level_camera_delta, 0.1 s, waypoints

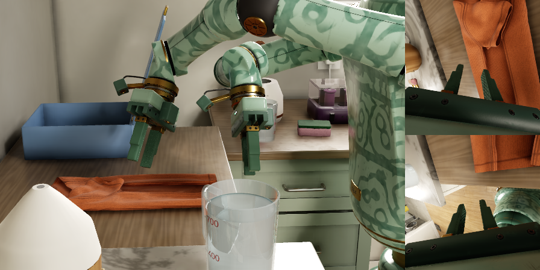R 91 388 1012, 4 83 -55, -15 55 82, 28. L -120 376 1029, -26 83 -50, 43 56 71, 36. Base. Camera 460, 0 31 95, 100 0 0

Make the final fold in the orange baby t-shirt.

R493498515503491505503 L510495489504505496500
